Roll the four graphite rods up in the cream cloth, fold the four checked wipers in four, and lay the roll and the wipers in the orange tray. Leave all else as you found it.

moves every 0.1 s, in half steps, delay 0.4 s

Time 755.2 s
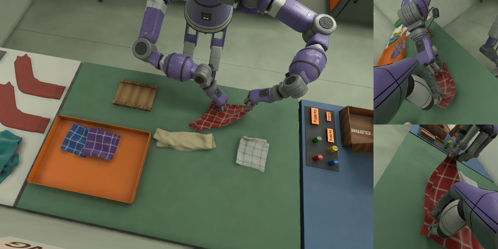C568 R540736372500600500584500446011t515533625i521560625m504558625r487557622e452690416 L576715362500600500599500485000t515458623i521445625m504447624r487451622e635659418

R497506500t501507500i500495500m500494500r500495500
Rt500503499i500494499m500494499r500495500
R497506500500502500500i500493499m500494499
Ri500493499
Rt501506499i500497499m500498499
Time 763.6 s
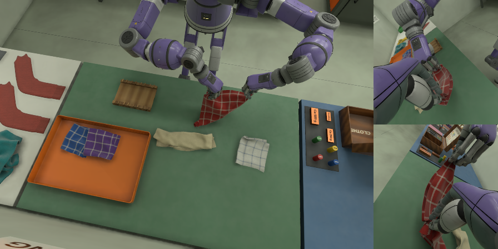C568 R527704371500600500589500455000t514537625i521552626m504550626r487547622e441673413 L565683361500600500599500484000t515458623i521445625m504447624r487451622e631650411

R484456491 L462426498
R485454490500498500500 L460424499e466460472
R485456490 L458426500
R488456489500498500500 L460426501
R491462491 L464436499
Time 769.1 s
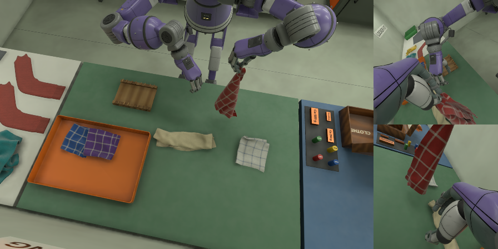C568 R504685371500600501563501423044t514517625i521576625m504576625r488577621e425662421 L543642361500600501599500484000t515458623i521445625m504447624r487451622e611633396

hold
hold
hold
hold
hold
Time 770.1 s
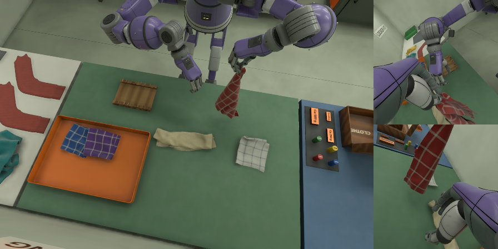C568 R504685371500600501563501423044t514517625i521576625m504576625r488577621e425662421 L543642361500600501599500484000t515458623i521445625m504447624r487451622e611633396

hold
hold
hold
hold
hold
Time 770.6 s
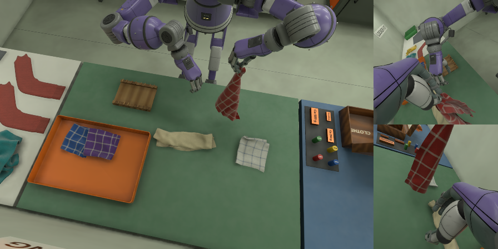C568 R504685371500600501563501423044t514517625i521576625m504576625r488577621e425662421 L543642361500600501599500484000t515458623i521445625m504447624r487451622e611633396

hold
hold
hold
hold
hold
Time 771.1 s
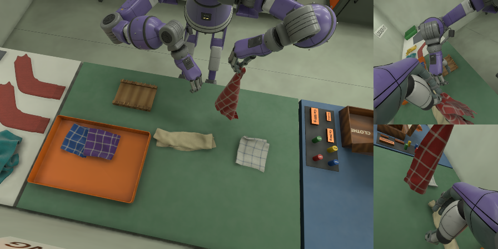C568 R504685371500600501563501423044t514517625i521576625m504576625r488577621e425662421 L543642361500600501599500484000t515458623i521445625m504447624r487451622e611633396

hold
hold
hold
hold
hold
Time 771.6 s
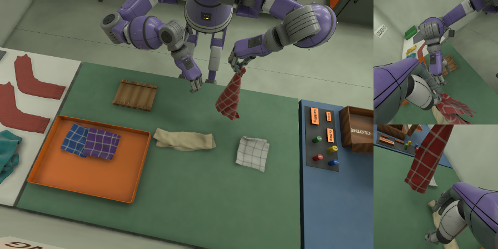C568 R504685371500600501563501423044t514517625i521576625m504576625r488577621e425662421 L543642361500600501599500484000t515458623i521445625m504447624r487451622e611633396

hold
hold
hold
hold
hold
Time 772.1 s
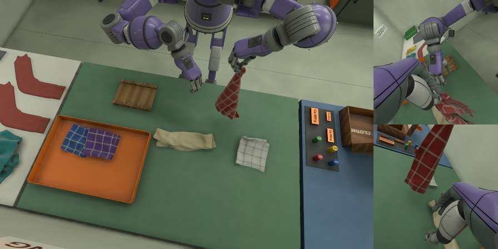C568 R504685371500600501563501423044t514517625i521576625m504576625r488577621e425662421 L543642361500600501599500484000t515458623i521445625m504447624r487451622e611633396

hold
hold
hold
hold
hold
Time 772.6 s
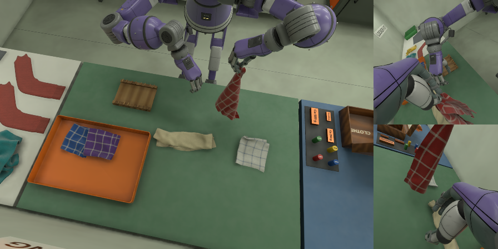C568 R504685371500600501563501423044t514517625i521576625m504576625r488577621e425662421 L543642361500600501599500484000t515458623i521445625m504447624r487451622e611633396

hold
hold
hold
hold
hold
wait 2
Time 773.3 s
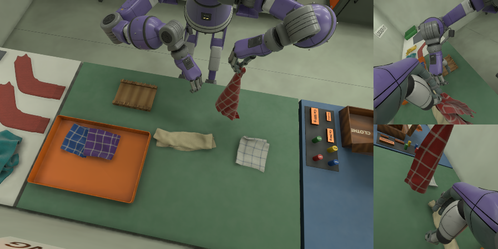C568 R504685371500600501563501423044t514517625i521576625m504576625r488577621e425662421 L543642361500600501599500484000t515458623i521445625m504447624r487451622e611633396

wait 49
R501500498501504498500t501506499i500496500m500496500r500495500 L500500500500498500500
R501500498502506497500i500490500m500490500r500490500 L498500499500494500500
R501502498503510495500t500505500i500496500m500496500r500495500 L497500498500490500500
R501502498505514493500t500503500i500496500m500495500r500496500 L497500498500488500500
R502502497507516490500t500503500i500497500m500497500r500498500 L495500497500486500500
R502502497506518487500t500504500 L493500495500484500500
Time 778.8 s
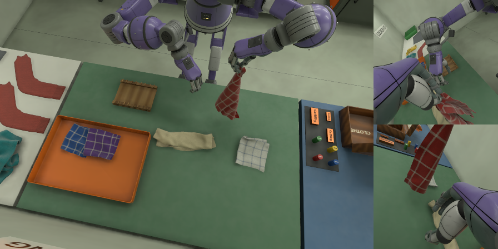C568 R504685371501600501562501421036t515521624i521572625m504572625r488572621e426662420 L543642361500600501599500486000t515458623i521445625m504447624r487451622e611633397

R502504497508522486500t500502500i500499500m501500500 L493500495500480500500
R501506496509526484500t500506499i500497500m500499500 L492500494499478502500e512490511
R502504494509528484500t500501500i500499500m500500501 L492500494499476502500e512490511
R503504495507528483500t500504500i500498500m500498500 L493502495500476500500
R502506497507528480500t500499501i500501500m500499500 L492502494500476500500
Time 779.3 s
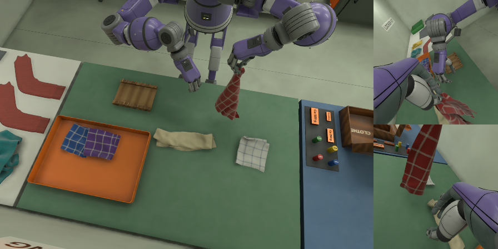C568 R505685370509599505551500414026t515526624i521567625m504567625r488567621e425664421 L542642360500600501600500497000t515458623i521445625m504447624r487451622e612633397

R501506496505528482500m500500499 L492500494500476500500
R502506497505528482500m500501500 L492500494500476500500
R504504498504526481500t500499500 L492500494500476500500
R502506497501526481500e491514513 L492500494500476500500
R501506498501528481500 L491500496500476500500
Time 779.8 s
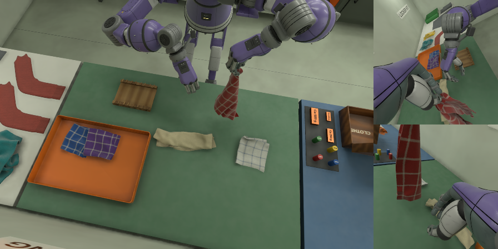C568 R506687369528596508525500403022t515528625i521566625m504566625r488567621e424668423 L539643358500600501598500521000t515458623i521445625m504447624r487451622e615631399

R503506500501528481500 L493500495500476500500
R504504498501528481500 L493500495498476499500
R504506498498526482500 L492500494497476500500
R503506500497528481500 L489502495500476500500
R503506500497528481500 L492502494500476500500
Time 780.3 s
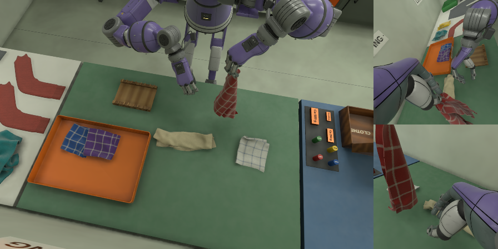C568 R508687368544590502503500400024t515527625i521566625m504567625r488567621e423673426 L537643357500600501592500540000t515458623i521445625m504447624r487451622e615630400

R504506498497528481500 L492500494500476500500
R506506499495526482500 L492500494500476500500
R504506501495528482500 L492500494500476500500e496486502
R503506500493528483500 L492500494500476500500e496486502
R504508501493528483500 L491500496500476500500e493488500
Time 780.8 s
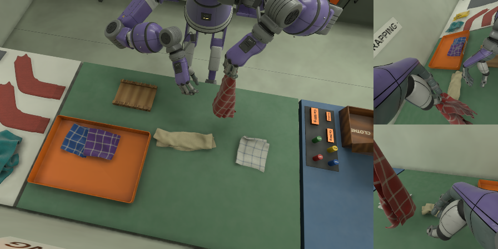C568 R509688367558581487478500402024t515527625i521566625m504567625r488567621e424680429 L535643356500600500581500559000t515458623i521445625m504447624r487451622e614628400

R506510499493526483500 L492502494500476500500e491488499
R507508500491526484500 L492500494500476500500
R507506500489528485500 L492500494498476499500
R506506502489528485500 L492500494498478499500
R507506500489528485500e529534503 L492500494500476500500
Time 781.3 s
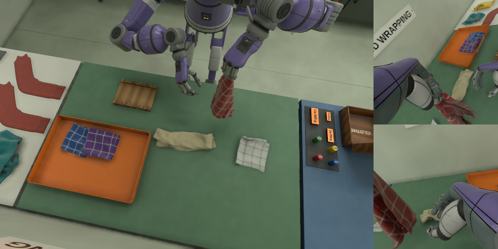C568 R510690367564570468455500411024t515527625i521566625m504567625r488567621e427689431 L533643354500600501566500575000t515458623i521445625m504447624r487451622e612625400

R506508499488528486500 L492502494500476500500
R507508500486528485500 L491502496500476500500
R507508500486526485500 L491500496500476500500
R507506500486524488500 L493500495500478500500
R506506499489522492500 L495500494498482499500
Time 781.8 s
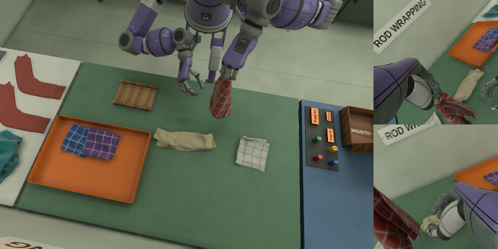C568 R512691366562555444433500426024t515527625i521566625m504567625r488567621e435698433 L531643353500600500547500589000t515458623i521445625m504447624r487451622e609621399

R506506499490520493500e529518496 L495500497500486500500
R506504499492516494500 L494500498500488500500
R503502500493512495500 L497500498500490500500
R503502500495508497500 L498498499500492500500
hold
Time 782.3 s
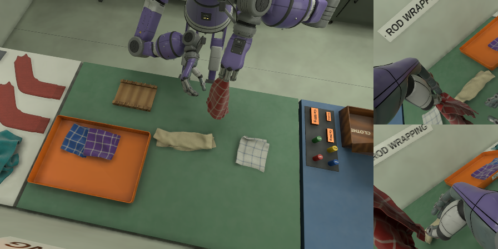C568 R513692365553542426419500442024t515527625i521566625m504567625r488567621e444705434 L529643351500600500530500595000t515458623i521445625m504447624r487451622e605619398

hold
hold
hold
hold
hold
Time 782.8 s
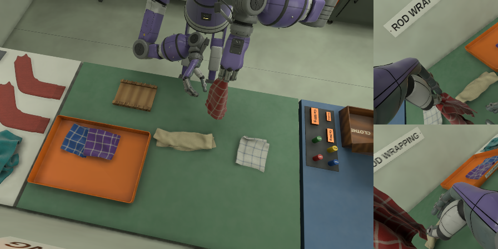C568 R514692365549538421415500447024t515527625i521566625m504567625r488567621e447707434 L529643351500600500524500597000t515458623i521445625m504447624r487451622e603619398

hold
hold
hold
hold
hold
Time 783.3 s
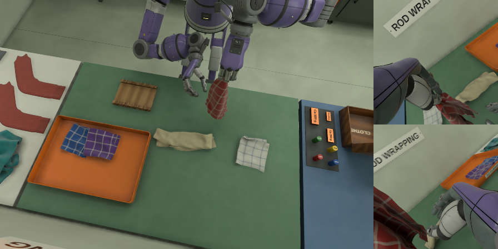C568 R514692365549538422415500447024t515527625i521566625m504567625r488567621e447707434 L529643351500600500524500597000t515458623i521445625m504447624r487451622e603619398

hold
hold
hold
hold
hold
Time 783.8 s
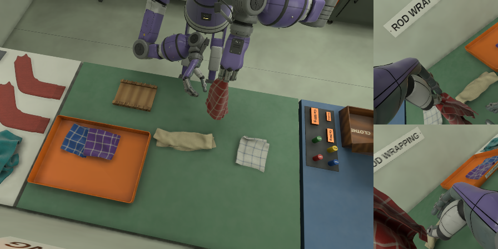C568 R514692365549538422415500447024t515527625i521566625m504567625r488567621e447707434 L529643351500600500524500597000t515458623i521445625m504447624r487451622e604619398

hold
hold
hold
hold
hold
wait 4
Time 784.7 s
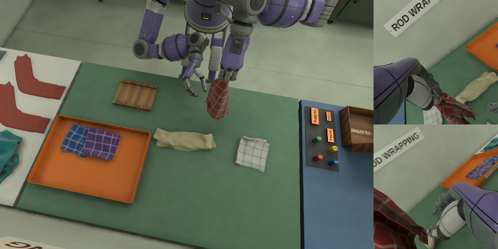C568 R514692365549538422415500447024t515527625i521566625m504567625r488567621e447707434 L529643351500600500524500597000t515458623i521445625m504447624r487451622e604619398

hold
hold
hold
hold
hold
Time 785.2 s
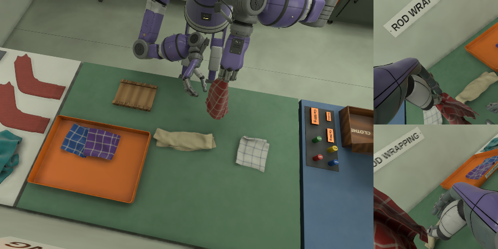C568 R514692365549538422415500447024t515527625i521566625m504567625r488567621e447707434 L529643351500600500524500597000t515458623i521445625m504447624r487451622e604619398

hold
hold
hold
hold
hold
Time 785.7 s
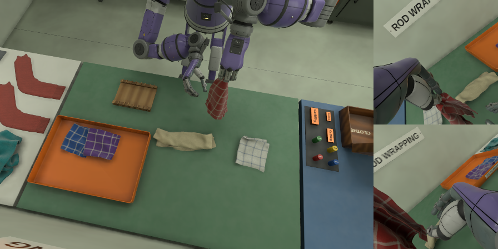C568 R514692365549538422415500447024t515527625i521566625m504567625r488567621e447707434 L529643351500600500524500597000t515458623i521445625m504447624r487451622e604619398

hold
hold
hold
hold
hold
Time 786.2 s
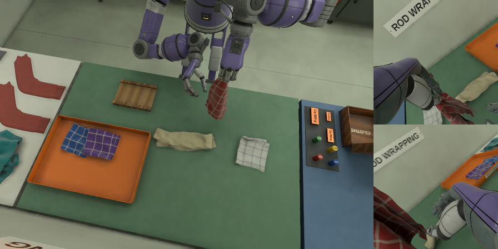C568 R514692365549538422415500447024t515527625i521566625m504567625r488567621e447707434 L529643351500600500524500597000t515458623i521445625m504447624r487451622e604619398

R502502497
R502504494
R502508487
R503510482
R505512479
R506512477
R507512476
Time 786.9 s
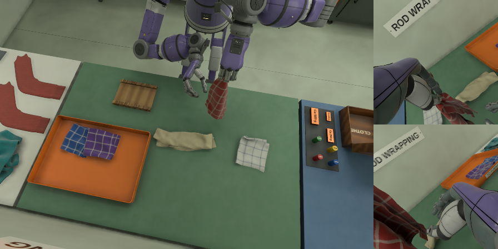C568 R514693363549538421415500447024t515527625i521566625m504567625r488567621e447707434 L529643351500600500524500597000t515458623i521445625m504447624r487451622e604619398

R508512474e507494490
R511512474
R513512475
R514512480 L500502500
R511508484
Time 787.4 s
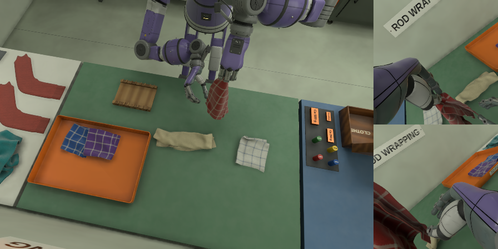C568 R516697356549538421415500447024t515527625i521566625m504567625r488567621e449707433 L529643351500600500524500597000t515458623i521445625m504447624r487451622e603618398

R511506488
R507504490
hold
hold
hold
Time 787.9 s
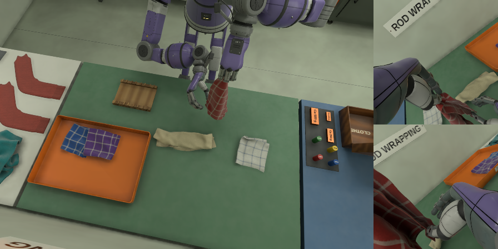C568 R519699352549538422415500447024t515527625i521566625m504567625r488567621e453707431 L529644351500600500524500597000t515458623i521445625m504447624r487451622e604619397

hold
hold
hold
hold
R500502497
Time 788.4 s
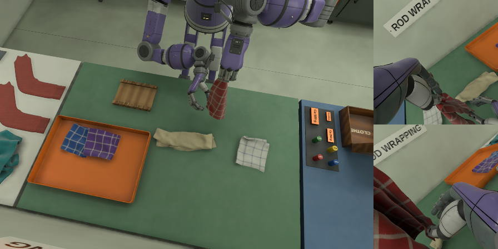C568 R519699351549538422415500447024t515527625i521566625m504567625r488567621e453707430 L529643351500600500524500597000t515458623i521445625m504447624r487451622e604619397

R499502492
R498502489
R500502490
R502502494
R502502497
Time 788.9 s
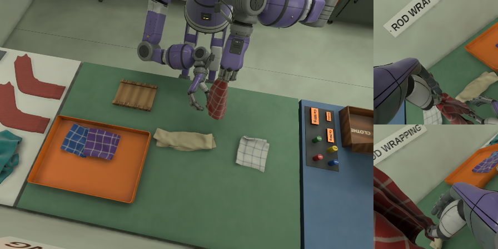C568 R519699351549538422415500447024t515527625i521566625m504567625r488567621e453707430 L529643351500600500524500597000t515458623i521445625m504447624r487451622e604619397

hold
hold
hold
Rt500504500i500497500m500497500r500497500
Rt500506500i500495500m500495500r500496500
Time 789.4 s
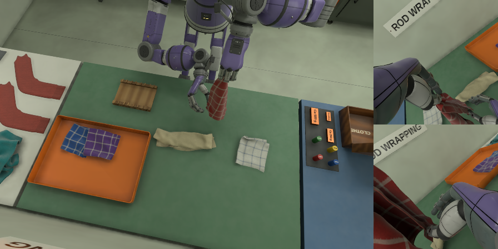C568 R519700349549538422415500447024t515527625i521566625m504567625r488567621e453707430 L529643351500600500524500597000t515458623i521445625m504447624r487451622e604619397

Rm500495500r500496500
Rt500505500i500495500m500495500r500496500
Rt500505500i500495500m500495500r500496500
Rt500505500i500495500m500495500r500496500
Rt500505500i500495500m500495500r500496500
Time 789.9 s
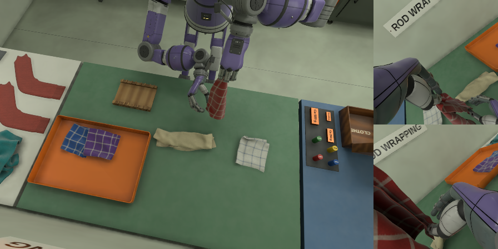C568 R519700349549538422415500447014t515533625i521562625m504562625r488563621e453707430 L529643351500600500524500597000t515458623i521445625m504447624r487451622e604619397

Rt500505500i500495500m500495500r500496500
Rt500505500i500495500m500495500r500495500
Rt500506500i500494500m500495500r500495500
Rt500507500i500493499m500494500r500495500
Rm500496499r500495500
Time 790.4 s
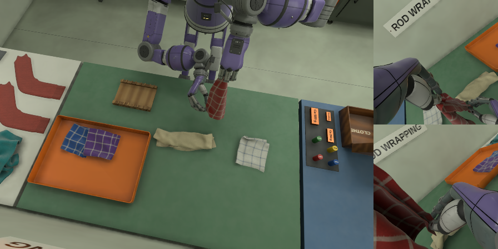C568 R519700349549538422415500447000t515539625i521555626m504555626r488557621e453707430 L529643351500600500524500597000t515458623i521445625m504447624r487451622e604619397

Rt500511497i499491497m500495498r500494500
Rt501518494i499489496m501493497
Rt501521493i499488495m501493497
hold
Ri498488496m500493497
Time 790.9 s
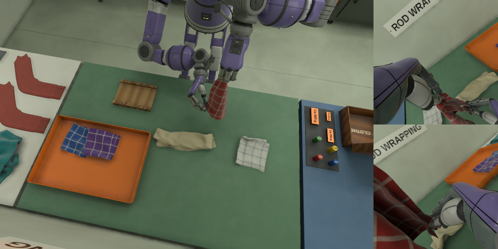C568 R519700349549538422415500447000t515539626i521552626m504551627r487549622e453707430 L529643351500600500524500597000t515458623i521445625m504447624r487451622e604619397

hold
Rt502522493
hold
hold
hold
hold
